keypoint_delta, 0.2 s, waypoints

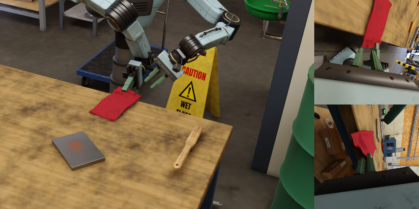R -53 873 1548, -33 27 -90, -9 -96 -25, 6. L 42 822 1534, -66 75 -6, -73 -62 29, 23. Camera 885, 4 51 86, 100 -8 0

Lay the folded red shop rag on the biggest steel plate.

R500500500500495499501506502 L563431642551513386585471363
